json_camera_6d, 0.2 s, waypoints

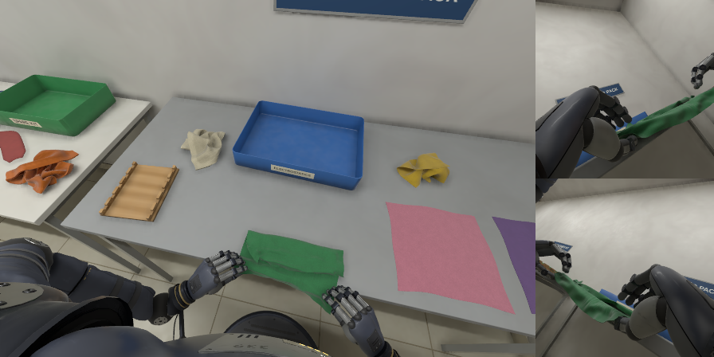R 158 316 558, -57 -35 75, -23 -81 -55, 22, tips 15 29 124, 21 66 125, 4 66 125, -13 64 122, -28 66 110. L -76 255 601, 82 -11 56, -33 71 63, 21, tips 15 -29 124, 21 -64 125, 4 -66 125, -13 -64 122, -28 -66 109. Base. Head 10 52. Camera 642, 0 -61 -79
{"right": {"position": [0.158, 0.316, 0.558], "rotation": [-0.792, 0.480, -0.377, -0.229, -0.806, -0.546], "gripper": 0.022, "thumb": [0.015, 0.029, 0.124], "index": [0.021, 0.066, 0.125], "middle": [0.004, 0.066, 0.125], "ring": [-0.013, 0.064, 0.122], "little": [-0.028, 0.066, 0.110]}, "left": {"position": [-0.076, 0.255, 0.601], "rotation": [0.466, 0.697, -0.545, -0.328, 0.708, 0.625], "gripper": 0.021, "thumb": [0.015, -0.029, 0.124], "index": [0.021, -0.064, 0.125], "middle": [0.004, -0.066, 0.125], "ring": [-0.013, -0.064, 0.122], "little": [-0.028, -0.066, 0.109]}, "base": [0.000, 0.000, 0.000], "head": [0.175, 0.909]}

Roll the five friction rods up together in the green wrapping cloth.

{"right": {"position": [0.158, 0.317, 0.557], "rotation": [-0.792, 0.480, -0.377, -0.228, -0.806, -0.546], "gripper": 0.013, "thumb": [0.015, 0.034, 0.123], "index": [0.021, 0.062, 0.125], "middle": [0.004, 0.063, 0.125], "ring": [-0.013, 0.062, 0.122], "little": [-0.027, 0.063, 0.110]}, "left": {"position": [-0.077, 0.256, 0.599], "rotation": [0.466, 0.697, -0.545, -0.327, 0.708, 0.625], "gripper": 0.015, "thumb": [0.015, -0.032, 0.124], "index": [0.021, -0.062, 0.125], "middle": [0.004, -0.062, 0.125], "ring": [-0.013, -0.061, 0.122], "little": [-0.028, -0.063, 0.109]}, "base": [0.000, 0.000, 0.000], "head": [0.177, 0.909]}
